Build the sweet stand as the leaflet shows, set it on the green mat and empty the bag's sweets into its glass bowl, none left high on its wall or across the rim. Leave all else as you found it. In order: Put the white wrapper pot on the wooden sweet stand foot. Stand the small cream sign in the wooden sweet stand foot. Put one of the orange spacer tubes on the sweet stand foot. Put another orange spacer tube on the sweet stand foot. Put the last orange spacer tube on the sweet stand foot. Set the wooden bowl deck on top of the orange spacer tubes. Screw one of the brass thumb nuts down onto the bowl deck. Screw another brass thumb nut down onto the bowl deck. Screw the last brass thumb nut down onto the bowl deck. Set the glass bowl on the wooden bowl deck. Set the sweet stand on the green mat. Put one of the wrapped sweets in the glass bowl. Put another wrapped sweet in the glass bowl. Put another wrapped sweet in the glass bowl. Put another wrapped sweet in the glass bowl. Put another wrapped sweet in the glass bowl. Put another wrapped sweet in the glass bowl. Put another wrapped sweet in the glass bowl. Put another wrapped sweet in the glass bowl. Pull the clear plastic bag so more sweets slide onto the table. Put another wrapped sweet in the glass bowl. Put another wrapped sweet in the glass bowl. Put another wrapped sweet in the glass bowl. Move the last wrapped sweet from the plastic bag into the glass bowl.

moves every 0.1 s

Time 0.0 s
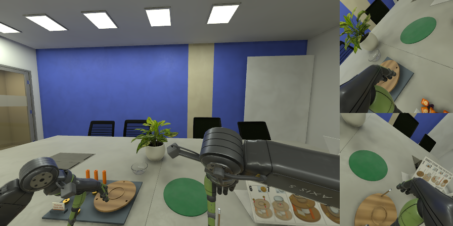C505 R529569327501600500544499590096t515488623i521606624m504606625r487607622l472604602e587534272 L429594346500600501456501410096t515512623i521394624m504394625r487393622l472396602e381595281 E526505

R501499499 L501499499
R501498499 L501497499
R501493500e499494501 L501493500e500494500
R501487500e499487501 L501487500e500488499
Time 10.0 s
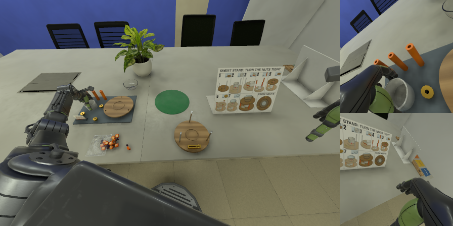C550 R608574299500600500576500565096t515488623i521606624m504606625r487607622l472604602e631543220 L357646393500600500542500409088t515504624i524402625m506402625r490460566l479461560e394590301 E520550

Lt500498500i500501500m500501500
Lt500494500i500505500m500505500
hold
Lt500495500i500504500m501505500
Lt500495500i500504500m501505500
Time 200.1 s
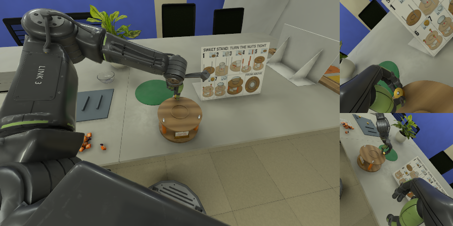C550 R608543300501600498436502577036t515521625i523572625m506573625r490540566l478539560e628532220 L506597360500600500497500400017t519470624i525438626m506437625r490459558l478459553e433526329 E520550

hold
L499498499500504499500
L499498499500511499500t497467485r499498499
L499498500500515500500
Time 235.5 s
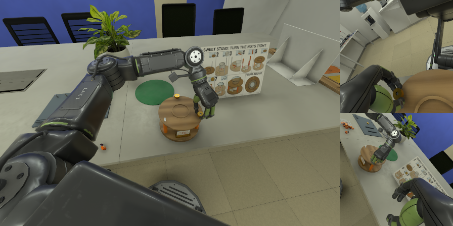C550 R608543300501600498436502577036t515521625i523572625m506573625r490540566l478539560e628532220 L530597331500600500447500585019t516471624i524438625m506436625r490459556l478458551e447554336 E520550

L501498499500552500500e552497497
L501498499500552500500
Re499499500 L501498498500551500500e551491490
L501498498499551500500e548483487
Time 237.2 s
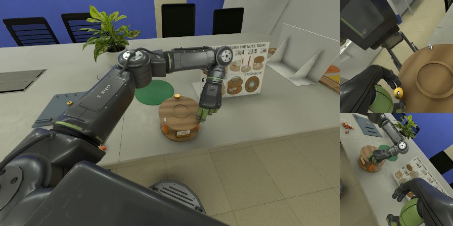C550 R607544300501600498436502577036t515521625i523572625m506573625r490540566l478539560e627532220 L531597332499600501518500598037t516480624i524428625m506428625r490458559l478460553e472548332 E520550

L499498501500449500500t499501500r500501506l501501505e458498511
L500498500500449500500
L499498500500448500500r500500503l500500503e451493505
L499499499500448500500r500500502l500500502
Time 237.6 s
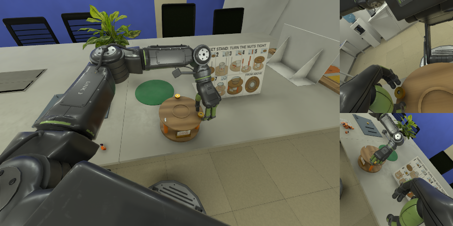C550 R607544300501600498436502577036t515521625i523572625m506573625r490540566l478539560e627532220 L531597332499600501445499584038t515480624i524427625m506427625r490459563l478460557e453546335 E520550

L498499499500448500500r500500502l500500502e456485498
L498499499500450500500
L499498499500454499500e472469491
L499499499500458499500r500501501l500501501
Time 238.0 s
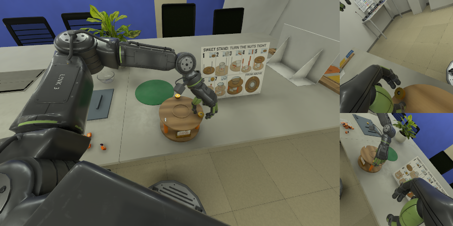C550 R608543300501600498436502577036t515521625i523572625m506573625r490540566l478539560e628532220 L532597332499600500404499528038t515480624i524427625m506427625r490459565l478460559e438537333 E520550

L499499499500463500500e496457486
L499499499500469500500e507453483
L499499499501471500500
L498499499500472500500
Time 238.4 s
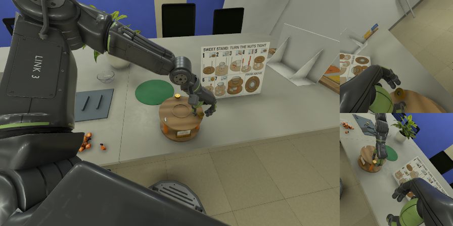C550 R608543300501600498436502577036t515521625i523572625m506573625r490540566l478539560e628531220 L532597332499600500401499486038t515480624i524427625m506427625r490460566l478461560e440517326 E520550

L498499499500474500500e522465480
L498500499500475501500e513486492
L499500499500475501500e505503503
L500499500500470500500e503516511
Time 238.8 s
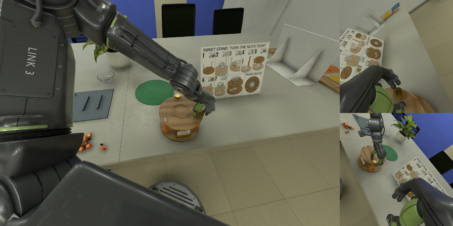C550 R607543300501600498436502577036t515521625i523572625m506573625r490540566l478539560e627531221 L531597332499600500416499447038t515480624i524427625m506427625r490460566l478461560e446509322 E520550

L500498500500461500500e514513509
L500498500501453500500
L500499499501449500500e542500497
L500499498501448500500e540514503
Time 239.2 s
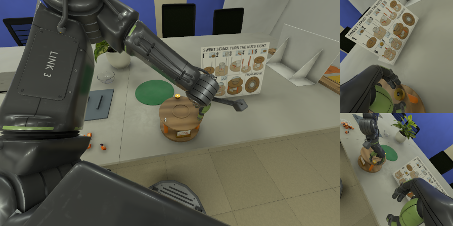C550 R608544300501600498436502577036t515521625i523572625m506573625r490540566l478539560e627532220 L532597332500600500469500405038t515480624i524427625m506427625r490460566l478461560e456512324 E520550

L499500499500448501500
L498501499500449501500
L499500499500449501500
L499499498500457501500
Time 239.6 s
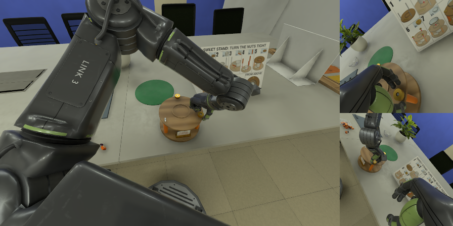C550 R607543300501600498436502577036t515521625i523572625m506573625r490540566l478539560e627531220 L532597332500600501534500406038t515480624i524427625m506427625r490460566l478461560e473518323 E520550

L499499497499476501500
hold
hold
hold
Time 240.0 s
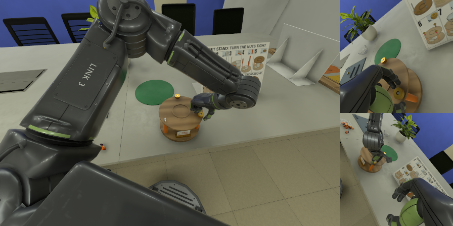C550 R607543300501600498436502577036t515521625i523572625m506573625r490540566l478539560e627531220 L531597332500600500553500415038t515480624i524427625m506427625r490460566l478461560e477519322 E520550

L499500500500501500500t500496500i500504500m500505500
hold
L499499499500502500500t500496500i500504500m500505500
L499499499500502500500t500497500i500504500m500505499
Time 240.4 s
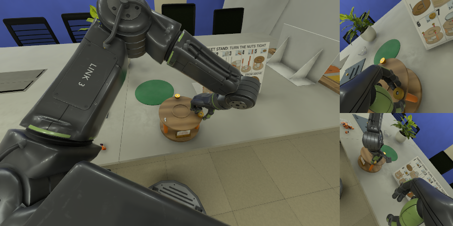C550 R607543300501600498436502577036t515521625i523572625m506573625r490540566l478539560e627531220 L531597332500600500552500414029t515476624i524431625m506433625r490460566l478461560e477519322 E520550

L499499499500502500500t500497500i500504500m500505500
L498499499500505500500t500497500i500504500m500505500
L498499499500522499500t500497500i500504500m500499500
L498499499500540499500t500496500i500504500e471492506
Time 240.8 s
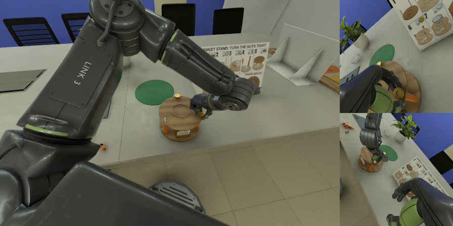C550 R607544300501600498436502577036t515521625i523572625m506573625r490540566l478539560e627531220 L531597332500600500531500405023t515473624i524435625m506435626r490460566l478461560e474518323 E520550

L497498499500549499500i500505500
L497498499500551499500t500498499i499501499m500503499
L497498499500551499500t500493498i499504498m500506498r500500498l501499498e453503510
L497499499499550499500t500488497i498507498m500508498r500500497
